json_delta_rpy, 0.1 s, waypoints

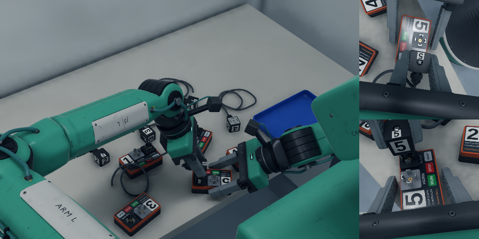R 485 -127 22, 51 64 -57, 78 -62 0, 66. L 500 -92 79, -27 -34 -90, -78 62 0, 27. Camera -92 432 959, 57 -45 -69, -59 -81 3

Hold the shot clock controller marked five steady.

{"right": {"position": {"x": 0.7, "y": 0.1, "z": -1.4}, "rotation": {"roll": 0.0, "pitch": 0.4, "yaw": 0.0}, "grip": 0.16}, "left": {"position": {"x": -0.7, "y": -0.7, "z": -3.6}, "rotation": {"roll": -0.4, "pitch": 0.6, "yaw": 0.0}, "grip": 0.00}}
